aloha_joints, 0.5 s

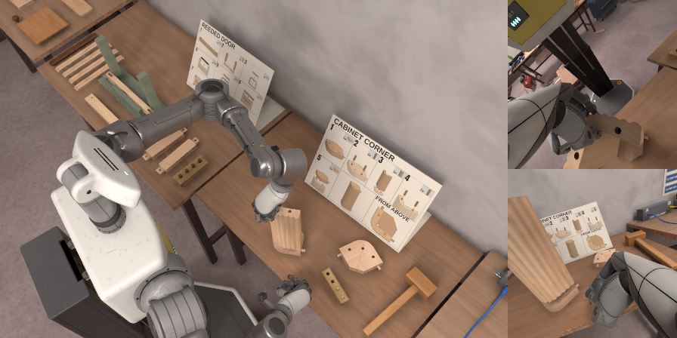R joints -16 50 -47 119 -37 -24 130, 390 -175 100, 23 73 -64, 95 -31 0, 0, tips 22 48 87, 19 49 134, 7 47 80, -11 44 72. L joints 69 26 -64 115 101 -97 -79, 438 -28 279, 21 -1 -98, 98 -1 21, 18, tips 16 -35 133, 27 -69 134, 7 -70 134, -11 -46 60. Torso joints 834. Camera 145 -606 1572, 21 48 -85, 83 -55 -10
[1.213, 0.451, -1.109, 2.009, 1.770, -1.692, -1.372, 0.17, 0.016, -0.035, 0.133, 0.027, -0.069, 0.134, 0.007, -0.070, 0.134, -0.011, -0.046, 0.060, -0.273, 0.880, -0.812, 2.079, -0.637, -0.417, 2.274, 0.00, 0.022, 0.048, 0.087, 0.019, 0.049, 0.134, 0.007, 0.047, 0.080, -0.011, 0.044, 0.072, 0.834]

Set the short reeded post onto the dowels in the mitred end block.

[1.219, 0.453, -1.103, 2.017, 1.775, -1.694, -1.363, 0.03, 0.009, -0.068, 0.118, 0.024, -0.055, 0.129, 0.006, -0.055, 0.127, -0.011, -0.046, 0.060, -0.276, 0.879, -0.810, 2.079, -0.640, -0.415, 2.274, 0.00, 0.022, 0.048, 0.087, 0.019, 0.052, 0.134, 0.007, 0.046, 0.081, -0.011, 0.043, 0.072, 0.835]
